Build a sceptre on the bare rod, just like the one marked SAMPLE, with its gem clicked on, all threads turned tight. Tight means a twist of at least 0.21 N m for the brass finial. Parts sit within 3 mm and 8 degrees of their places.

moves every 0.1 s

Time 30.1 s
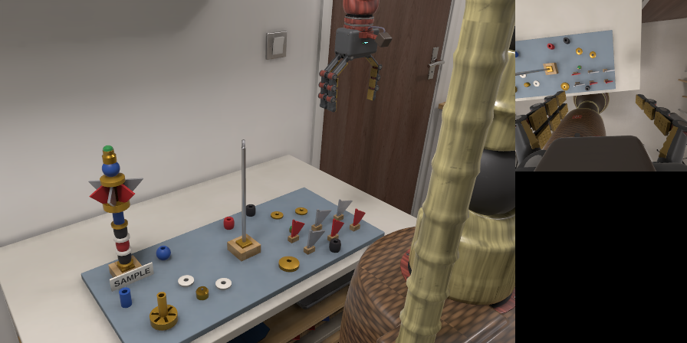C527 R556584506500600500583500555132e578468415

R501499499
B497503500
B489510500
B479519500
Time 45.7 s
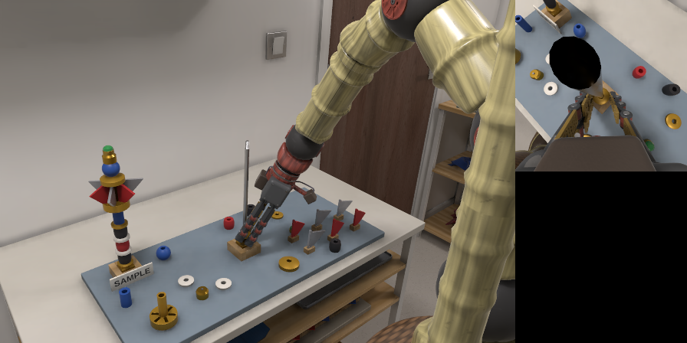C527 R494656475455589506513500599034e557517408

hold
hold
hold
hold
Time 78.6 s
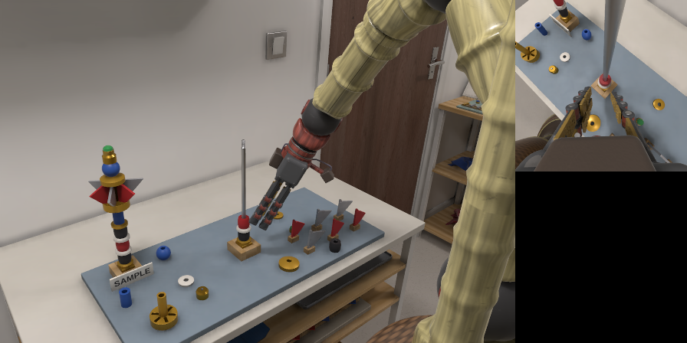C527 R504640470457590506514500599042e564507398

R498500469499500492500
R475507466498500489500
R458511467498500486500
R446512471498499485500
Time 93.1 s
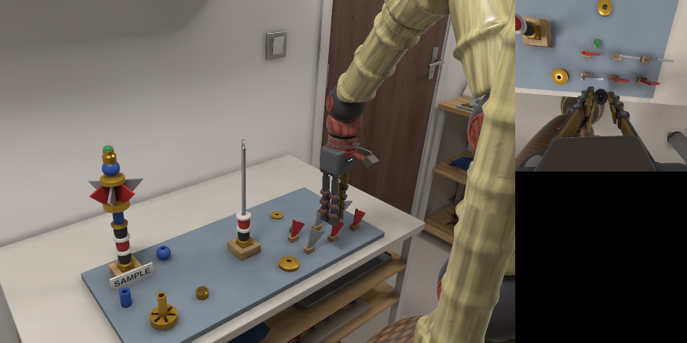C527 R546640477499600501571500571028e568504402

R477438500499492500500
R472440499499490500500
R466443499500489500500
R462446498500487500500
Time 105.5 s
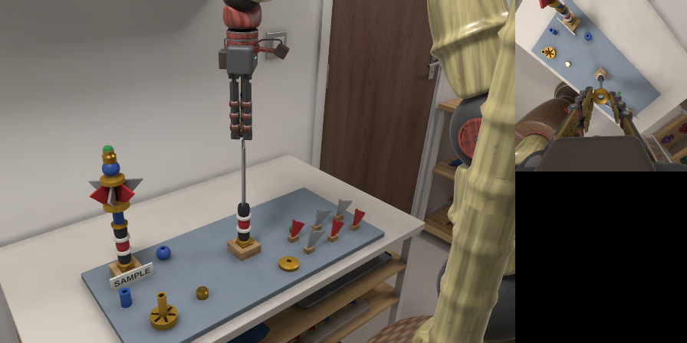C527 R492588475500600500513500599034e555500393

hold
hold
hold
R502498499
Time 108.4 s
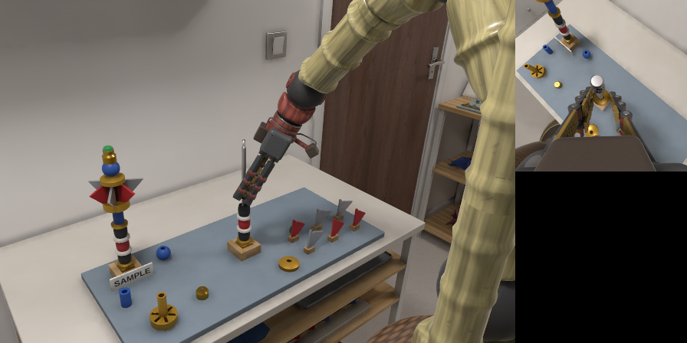C527 R494628475455589506514500599034e563504395

R502519499
R502509499
hold
hold
R501498499500500500510
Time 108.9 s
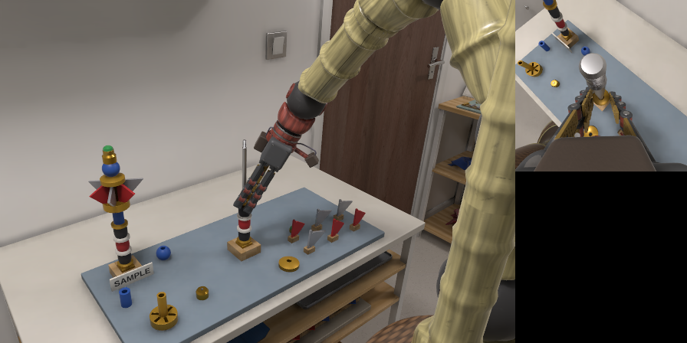C527 R494632475455589506514500599034e562505397

hold
hold
hold
hold
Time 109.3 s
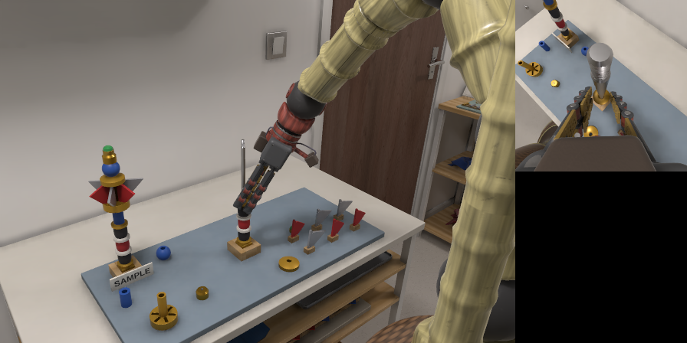C527 R494632475455589506514500599041e562505397

hold
hold
hold
hold
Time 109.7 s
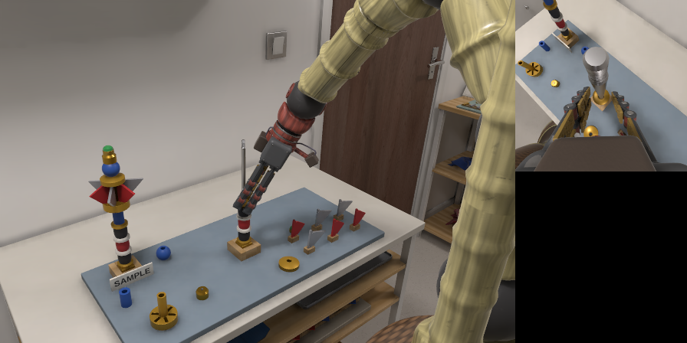C527 R494632475455589506514500599044e562505397

R510494497
R519489492500499499500
R522487481500499498500
R515490469500498497500
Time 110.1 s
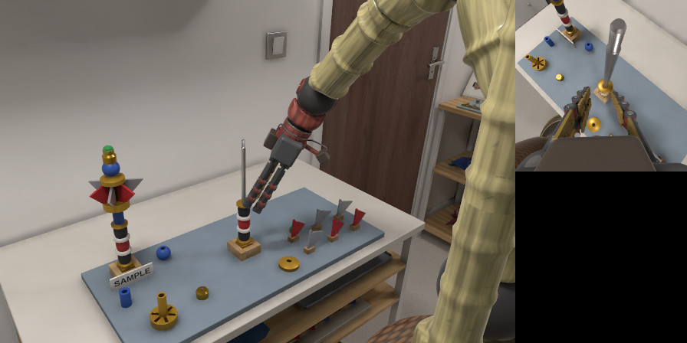C527 R500629470456590506513500599044e565503392

R500499456499497496500e503490478
R485506448499497495500
R472511447499497494500
R465514448499496494500
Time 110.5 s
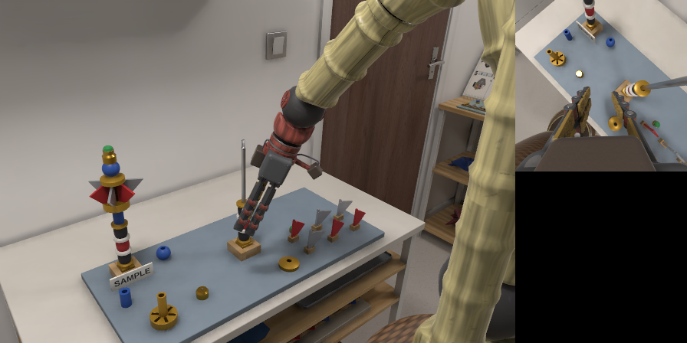C527 R493632450463593504509500600044e565500383

R458515454499496494500
R454515460499496495500
R448515468499496495500
R444514474499496495500
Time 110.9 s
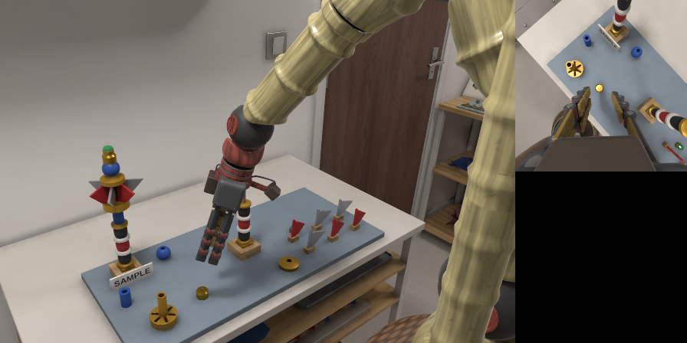C527 R473639434471596502504499600044e555502384

R440514482499496495500
R438514488499496496500
R439515492499497497500
R442515494500497497500
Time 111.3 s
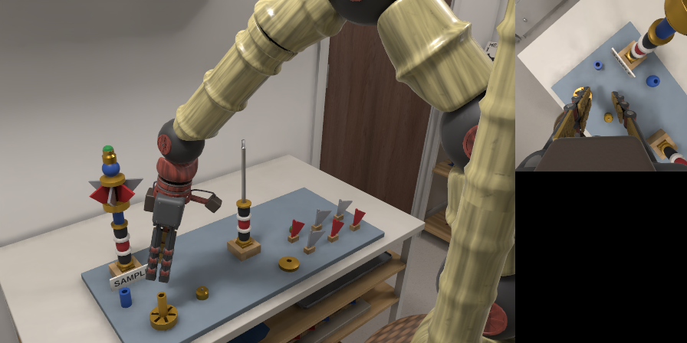C527 R448646429479598500499500600044e535509389

R450515496500497497500
R459515497500498498500
R473514498500499499500
R485512499
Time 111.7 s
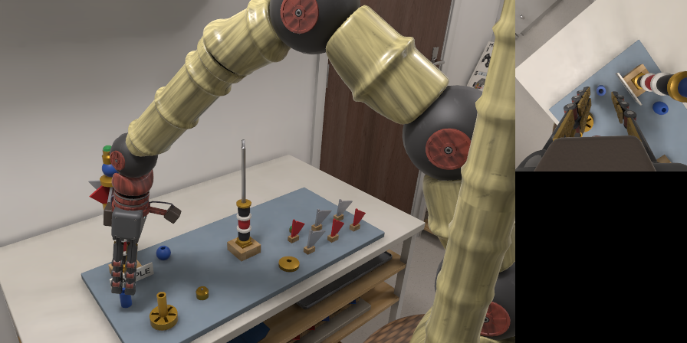C527 R433653428484599499496500600044e519518392

R495507500
hold
hold
hold
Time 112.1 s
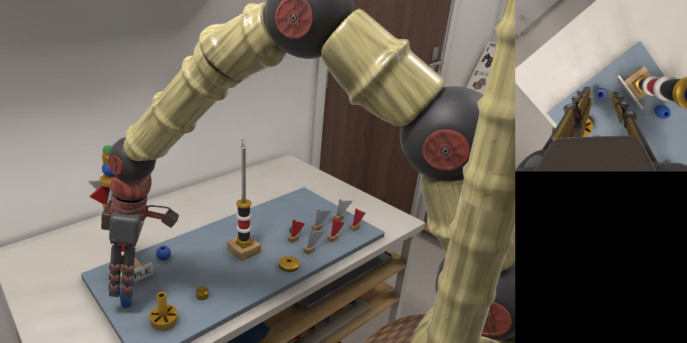C527 R432654428483598500496500600044e517519393

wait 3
R501498500
hold
hold
R501504500
R502510500
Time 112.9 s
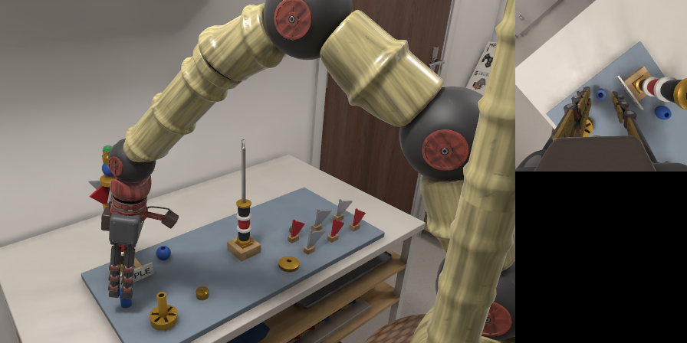C527 R432655428483598499496500600044e517520393

R502512500
R501508500
R501503500
R502500499
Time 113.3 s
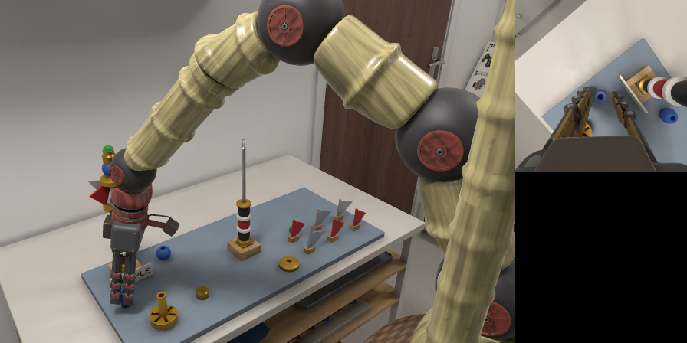C527 R432659428483598499496500600044e515522394

hold
hold
R501498500500500500474
hold
hold
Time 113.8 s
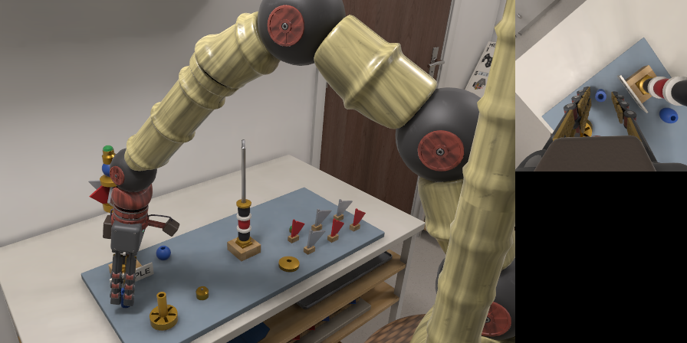C527 R432659428483599499496500600044e515522394

hold
hold
hold
hold
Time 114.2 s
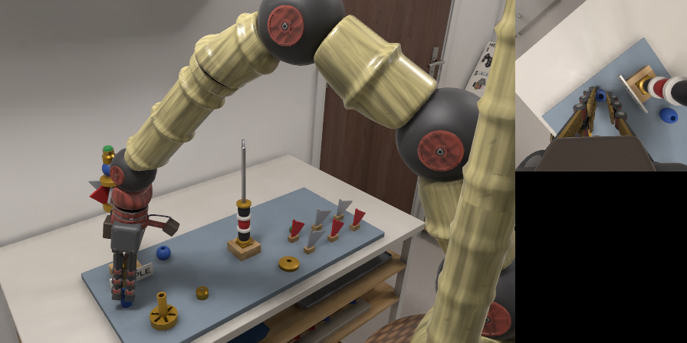C527 R432659428483599499496500600021e515522394

hold
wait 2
R506488503
R512477508
R521462515500501501500
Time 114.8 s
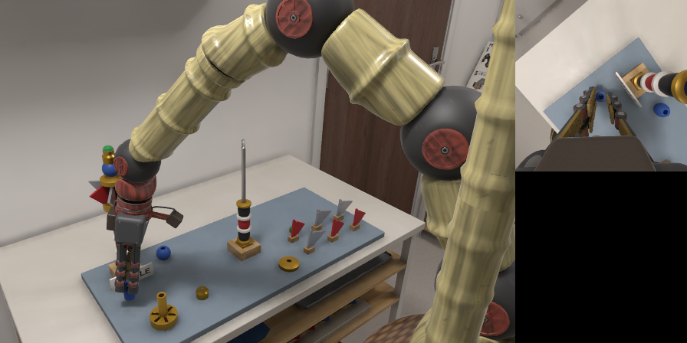C527 R435654430482598500496500600021e518519394

R529455521500502500500
R533449525500503500500
R535448527500503499500
R536448528500503499500
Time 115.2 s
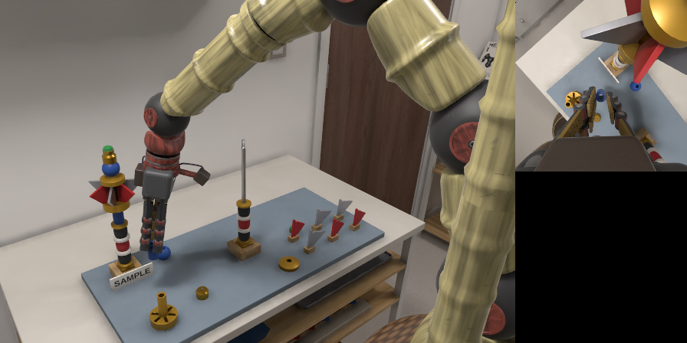C527 R448634440482598500500500600021e533510392

R536448528500503499500
R537448528500503499500
R538448528500503499500
R538448529500504499500
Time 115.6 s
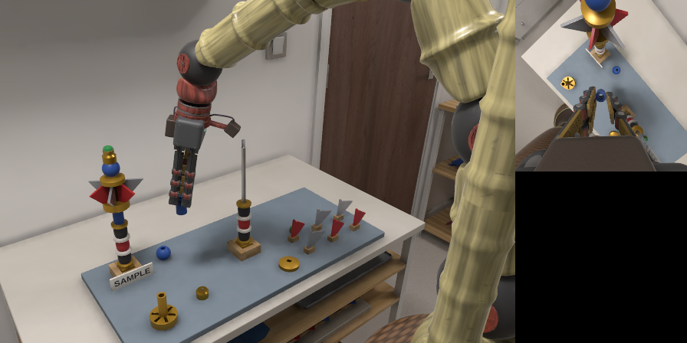C527 R463613452481598501504500600021e547502390

R538449529500504499500
R538450529500503499500
R539451529500503499500
R539452530500503499500
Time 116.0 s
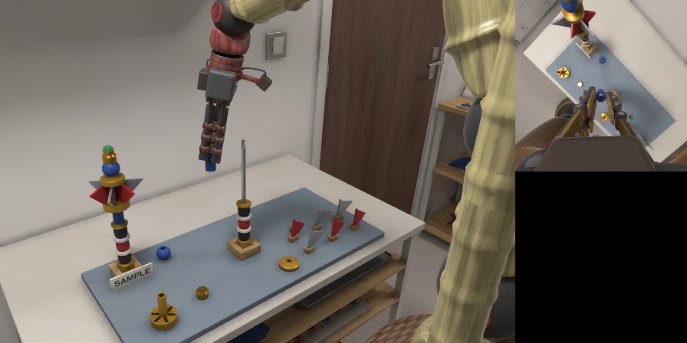C527 R478593464481598501509500600021e557498387

R538455529500503499500
R534463526500503499500
R529473522
R522488516500502499500
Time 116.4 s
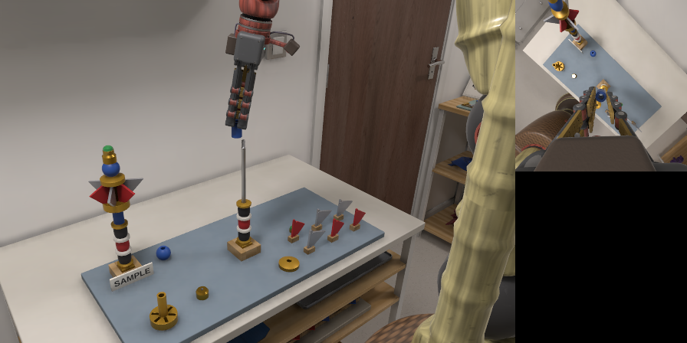C527 R491580473482598502512500599021e562496387

R514499510
R507503505
hold
hold
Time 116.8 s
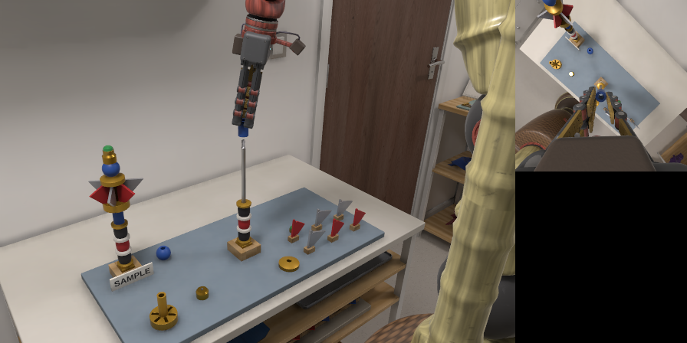C527 R493581475483598502513500599021e563497388

R502498499
hold
hold
hold
R501504500
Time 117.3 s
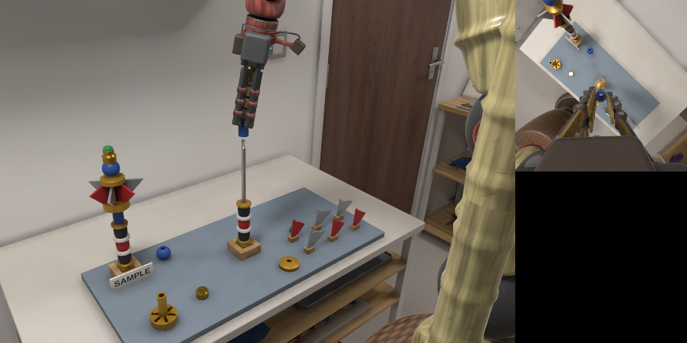C527 R494581475483598502513500599021e563497388

R501510500
R502514499
R502514499
R502515499
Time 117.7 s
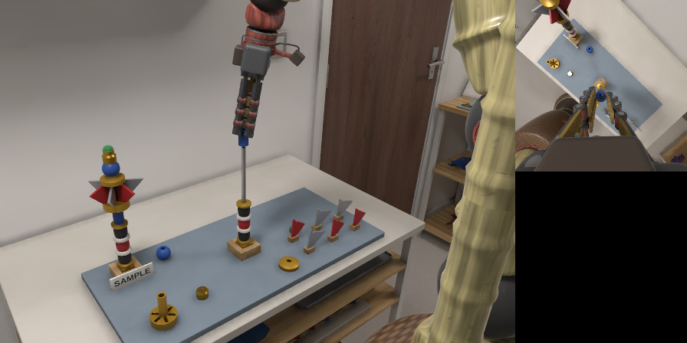C527 R494587475483598502513500599021e562497388

R501518500
R501527500
R501536499
R501543499
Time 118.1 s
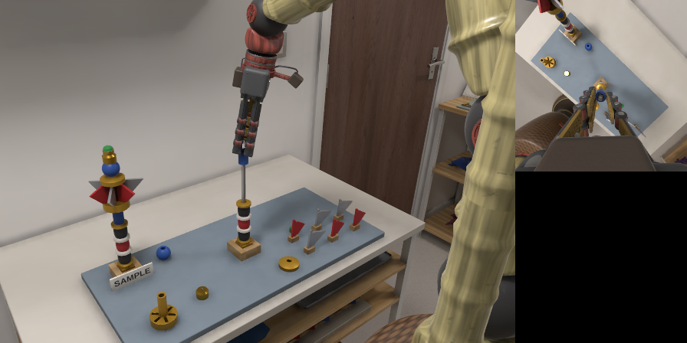C527 R493600476483598502513501599021e560499391

R501544499
R501545499
R501541499
R501532499
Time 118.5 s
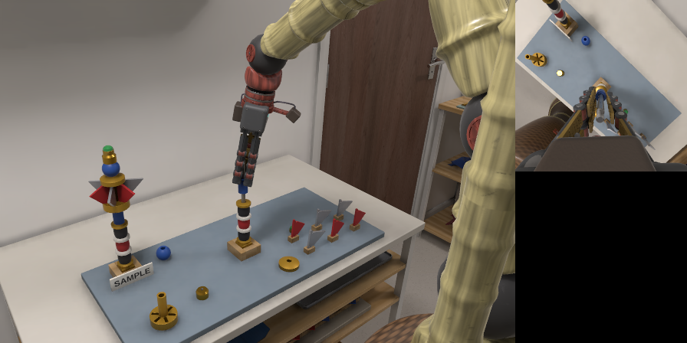C527 R493618476483598502513501599021e557502396

R502522499
R502510499
hold
hold
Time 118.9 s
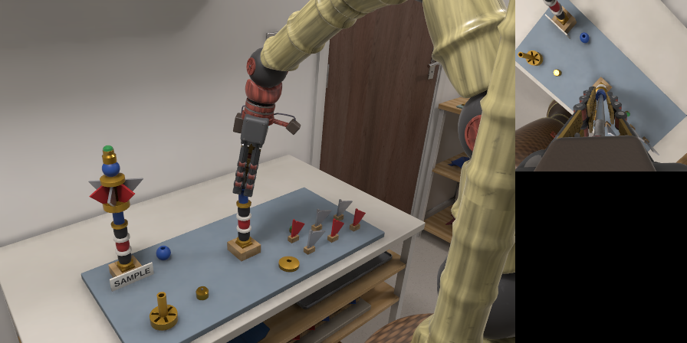C527 R493623475483598502513500599021e556503398

hold
hold
R501499500500500500510
hold
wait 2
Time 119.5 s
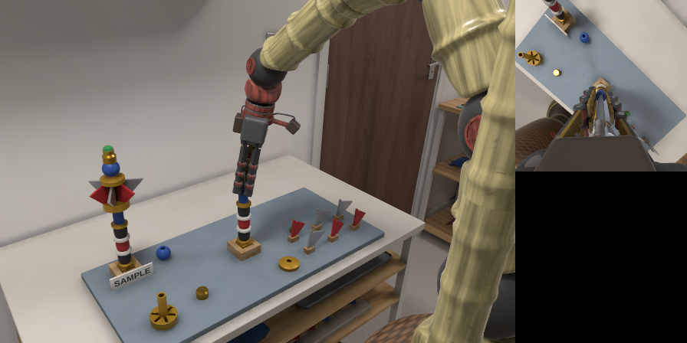C527 R493623475483598502513500599021e556503398

hold
hold
hold
hold
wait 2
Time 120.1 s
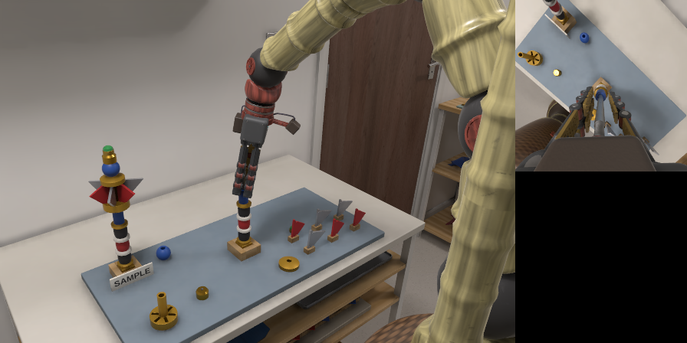C527 R493623475483598502513500599031e556503398

R491495499
R479492497500499500500
R466493488500497499500
R459497476500496497500
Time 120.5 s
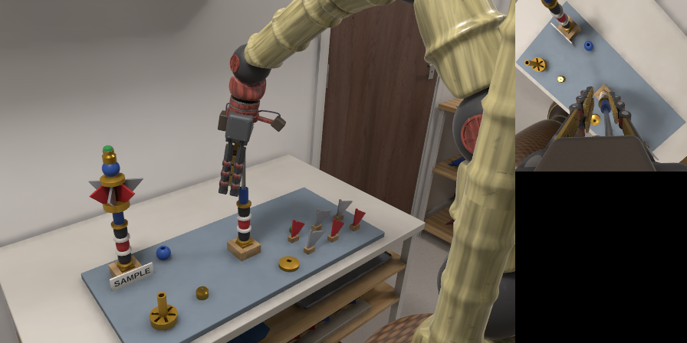C527 R483621473484599502511500599031e552504398

R458504462500494497500
R462509452500492497500
R470515446500491496500
R475517444500491496500
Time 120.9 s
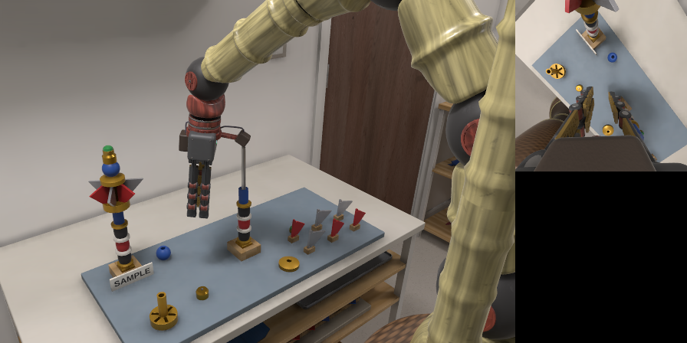C527 R468626453491600501500499600031e544505394

R478520443499492496500
R479521443499492497500
R481522445499491497500
R482523447499491496500
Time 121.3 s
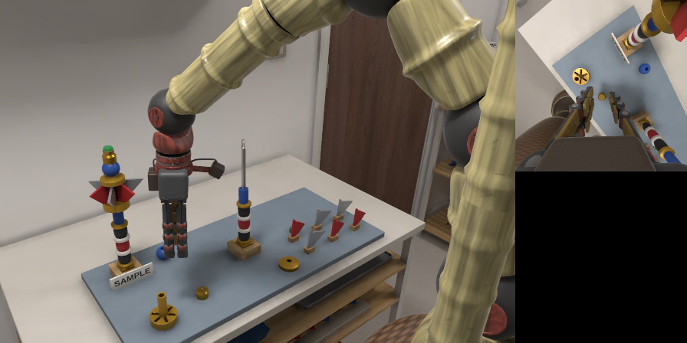C527 R459635430496600500488499599031e537507388

R485522455500493497500
R488520464500495498500
R493516476499496499500
R497513486
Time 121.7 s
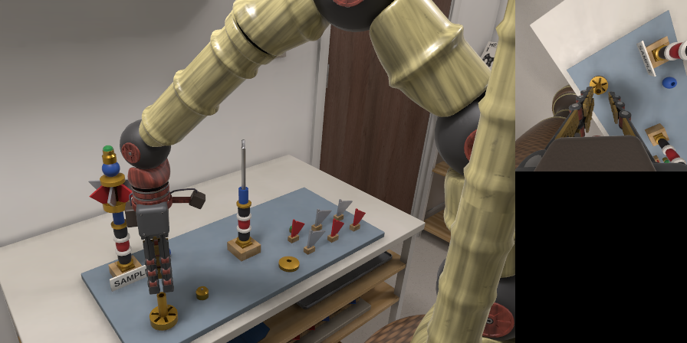C527 R453644417500600500481500598031e530510384

R499507494
hold
hold
hold
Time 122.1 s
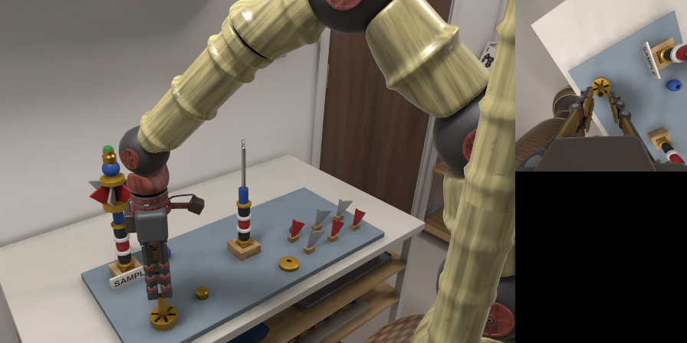C527 R453645416500600500481500598031e529511384

hold
R502506500
R502514500
R503520499
R502521499
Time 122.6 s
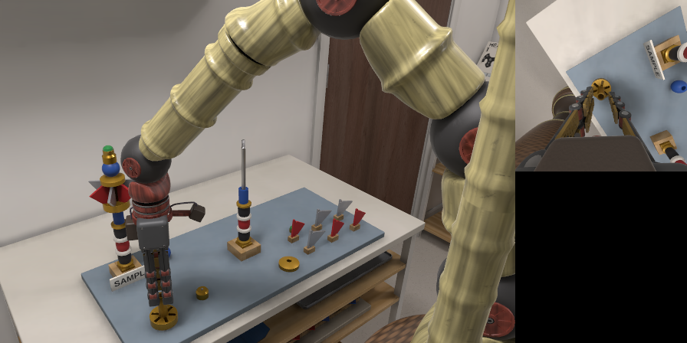C527 R453650416500600500481500598031e526513386

R503518499
R502512500
R501504500
hold
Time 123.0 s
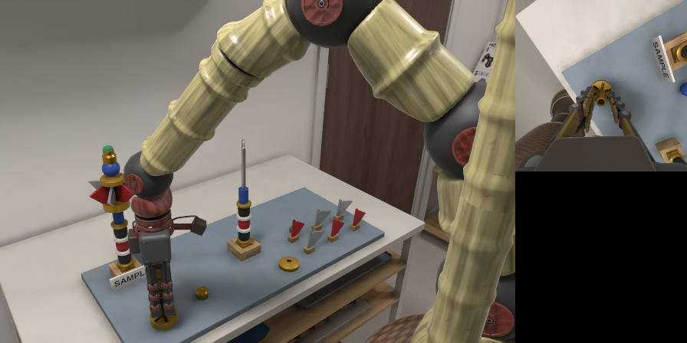C527 R454657416500600500481500598031e524515387

hold
hold
R501499500501500500478
hold
hold
